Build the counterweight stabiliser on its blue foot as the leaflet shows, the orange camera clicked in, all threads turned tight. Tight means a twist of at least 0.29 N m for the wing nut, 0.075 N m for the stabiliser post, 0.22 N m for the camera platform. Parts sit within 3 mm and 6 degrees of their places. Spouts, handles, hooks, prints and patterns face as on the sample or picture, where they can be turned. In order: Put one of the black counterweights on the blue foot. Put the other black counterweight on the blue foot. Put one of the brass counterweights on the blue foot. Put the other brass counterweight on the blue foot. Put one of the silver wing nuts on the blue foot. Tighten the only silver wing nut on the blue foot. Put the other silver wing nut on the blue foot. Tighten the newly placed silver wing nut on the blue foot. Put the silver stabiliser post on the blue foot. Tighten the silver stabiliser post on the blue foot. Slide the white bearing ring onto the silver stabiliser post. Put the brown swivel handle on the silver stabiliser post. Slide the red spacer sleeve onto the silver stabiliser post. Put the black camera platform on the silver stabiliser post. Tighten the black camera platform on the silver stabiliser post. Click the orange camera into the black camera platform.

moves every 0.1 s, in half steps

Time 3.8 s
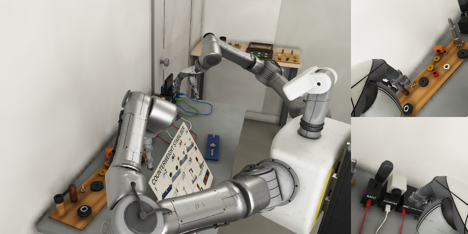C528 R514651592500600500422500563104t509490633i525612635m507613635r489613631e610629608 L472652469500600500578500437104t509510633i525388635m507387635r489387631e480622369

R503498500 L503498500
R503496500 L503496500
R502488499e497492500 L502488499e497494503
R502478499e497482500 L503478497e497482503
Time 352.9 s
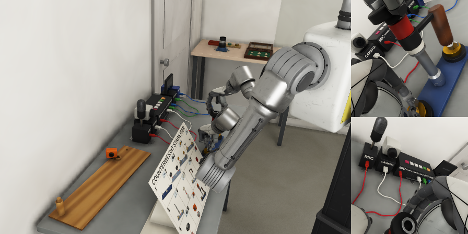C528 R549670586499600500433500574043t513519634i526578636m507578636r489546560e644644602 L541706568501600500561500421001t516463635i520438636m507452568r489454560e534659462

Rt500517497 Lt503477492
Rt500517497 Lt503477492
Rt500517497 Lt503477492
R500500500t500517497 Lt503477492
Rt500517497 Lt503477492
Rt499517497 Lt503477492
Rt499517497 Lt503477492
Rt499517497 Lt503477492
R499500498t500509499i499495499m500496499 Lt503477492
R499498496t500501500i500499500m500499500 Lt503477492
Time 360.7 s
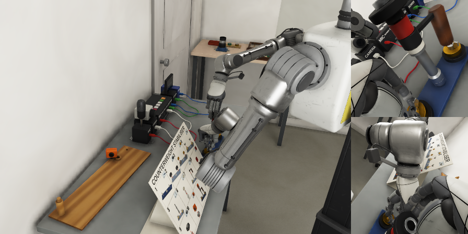C528 R549671585499600501466501406057t513514634i526587636m507587636r489543571e636597631 L541706568501600501561500421001t516463635i520438636m507452568r489454560e534659462

R501498496499396498500 Lt502477492
R501498497499396498500 Lt502477492
R502498499501396497500 Lt502477492
R500498500501398497500e405484452 Lt502477492
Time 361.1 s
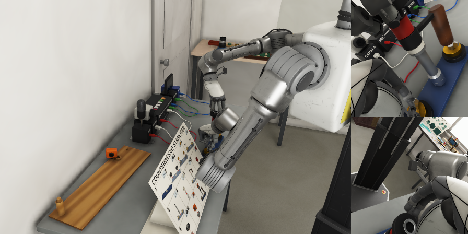C528 R549671585498600500538501408057t513514634i526587636m507587636r489543571e618597623 L541706568501600501561500421001t516463635i520438636m507452568r489454560e534659462

R502500499503398497500 Lt502477492
R502498499503410497500 Lt502477492
R500498500501444497500 Lt502477492
Lt502477492
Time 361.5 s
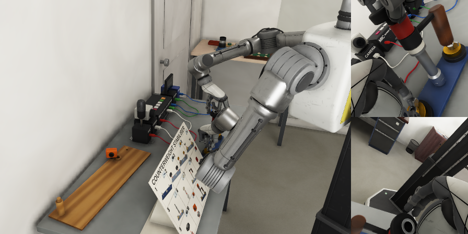C528 R549671585499600500583501445057t513514634i526587636m507587636r489543571e606595616 L541706568501600501561500421001t516462635i520438636m507452568r489454560e534660462

Lt502478492
R503500501 Lt502478492
Rt500502500i500497500m500497500 Lt502477492
R503500501t501506500i500494500m500493500 Lt502477492
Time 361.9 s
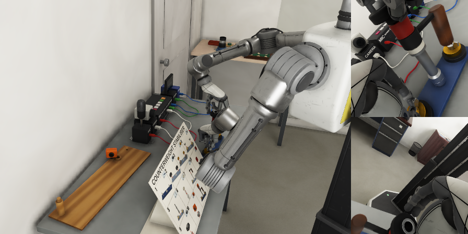C528 R549671585499600500584501446057t513514634i526587636m507587636r489543571e605595615 L541706568501600501561500421001t516463635i520438636m507452568r489454560e534659462

R503500501500506500500t501509500i500491499m500490499 Lt502477492
R503500501500516500500t500499500m500494500 Lt502477492
R503500501500536500500i500494500m500495500 Lt502477492
R503500501500570500500t500504499i499499500m500499499e543506529 Lt502477492
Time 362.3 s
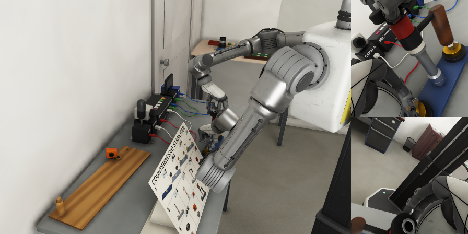C528 R549671585499600501577501436047t513515634i526578635m507578636r489543571e607595617 L541706568501600501561500421001t516462635i520438636m507452568r489454560e534660462

R500500500500598500500t501512499i499498500m500496499r500500498 Lt502478492
R501500502498612501500t501518498i499495499m500493498r500500497e586510548 Lt502478492
R501500502499616503500t501517498i499493499m500492498r500500497 Lt502477492
R501500502499616503500t501517497i499491498m499490497r500500497 Lt502477492
